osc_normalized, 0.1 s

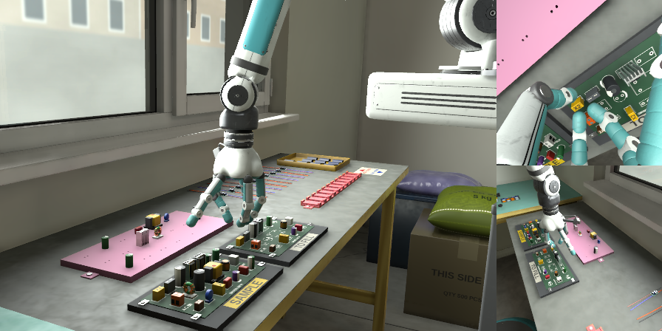R 410 270 50, 0 0 -100, -97 -26 0, 20, tips 0 -18 146, 112 -37 129, 11 15 147, -10 15 146, -112 -37 129. Camera -272 999 348, 66 -73 -18, -74 -67 3

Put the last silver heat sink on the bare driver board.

[0.096, 0.132, 0.001, 0.000, 0.000, 0.000, 0.74, 0.000, 0.000, 0.000, 0.000, 0.000, 0.000, 0.000, 0.000, 0.000, 0.000, 0.000, 0.000, 0.000, 0.000, 0.000]
